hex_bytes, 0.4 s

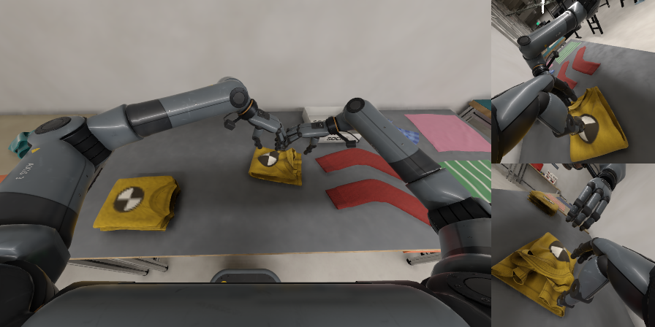R 201 480 454, -30 95 5, -94 -30 14, 80, tips 17 -2 124, 28 94 125, 6 95 124, -17 95 121. L 80 411 401, 11 99 0, -99 11 8, 42, tips 17 -17 124, 26 -76 124, 6 -76 125, -15 -76 121. Base. Head 0 52. Camera 1357, 0 79 62, 100 0 0

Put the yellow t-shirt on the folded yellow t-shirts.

82582F82195A8037F82BB80080080080080080080080080080080080074C9D9824AA480E8828E5800800800800800800800800800800800800800800800800800
